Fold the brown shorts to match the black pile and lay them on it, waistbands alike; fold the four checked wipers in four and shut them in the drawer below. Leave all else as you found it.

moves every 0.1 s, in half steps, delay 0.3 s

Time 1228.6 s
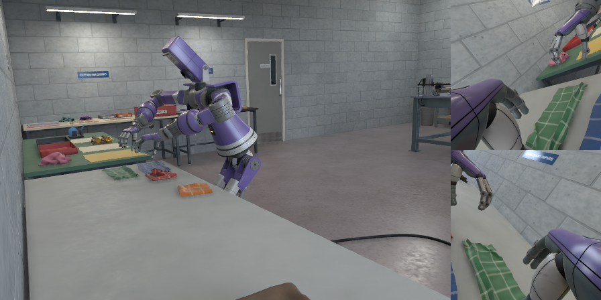C511 R366586763486590458471456415062t515508624i521585626m504585625r487586621e399523871 L402586708457590510587544479062t515491624i521415625m504414625r487414622e505532657

B436514501
B440513500
B444512500
B451511500
B458509500
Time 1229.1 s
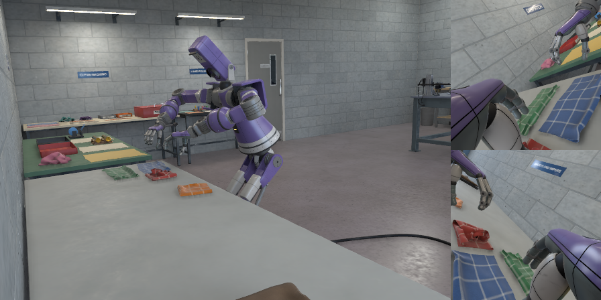C511 R400586773485590458471456415062t515508624i521585626m504585625r487586621e433523881 L436586718457590510587544479062t515492624i521415625m504414625r487414622e539532667

B468507500
B478505500
B489502500
hold
hold
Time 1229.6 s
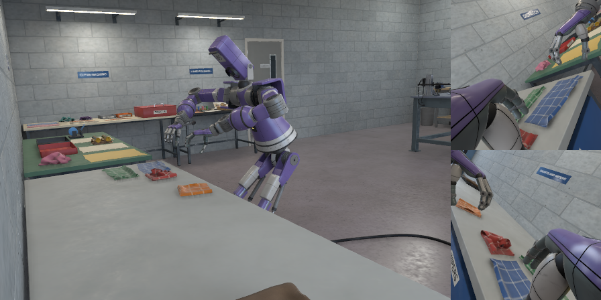C511 R423586780485590458471456415062t515508624i521585626m504585625r487586621e454523887 L459586725457590510587544479062t515492624i521415625m504414625r487414622e560532673

hold
hold
L502500501
hold
hold
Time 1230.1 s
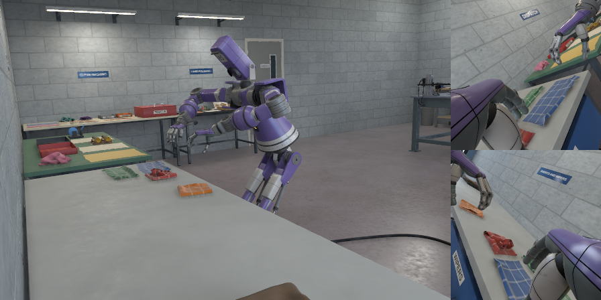C511 R424586780486590458471456415062t515508624i521585626m504585625r487586621e454523887 L460586726457590510587544479062t515492624i521415625m504414625r487414622e560532673

hold
hold
L507510504501496503500m500501500
L513522509501490507500t500499500i500501500m500500501r500501500
L518534512500484512500m500501500
L521544516499480513500t500498500i500502500m500502500r500503500
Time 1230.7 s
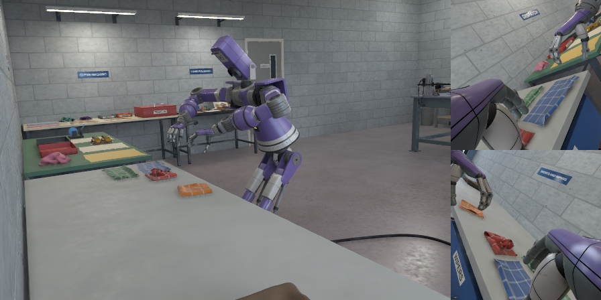C511 R424586780485590458471456415062t515508624i521585626m504585625r487586621e454523887 L460586726457590509587544479062t515492624i521415625m504414625r487414622e561534673

L523550520500478516500t501495500i500503500r500502500
L522552519501478519500t500498500m500502500r500502500
L520554518501478519500t500496500i500503500
L516558516501476519500t500491499i500506500m500503499r500503500e492568527
L508558514500476516500t500499500i500501500m500501500r500502500
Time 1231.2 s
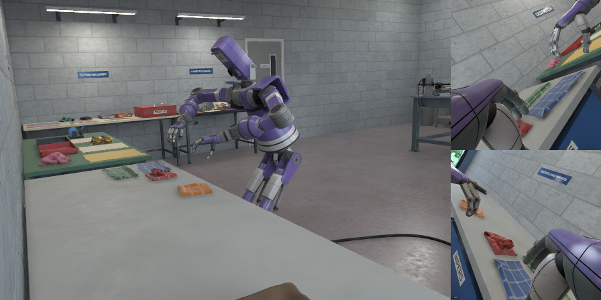C511 R424586780486590458471456415062t515508624i521585626m504585625r487586621e454523887 L465597730446584502584554494056t515488624i521418625m504417625r487417622e564550677

L505560512500476516500t500495500i500504500m500503500r500503500
L501562510499478515500t500503500i500499500
L499566511496478511500t500501500i500500501r500502500
L497570510495478509500i500499500m500502500e475562550
L497568510497478510500t500499500i500502500m500502500r500502500e474556552
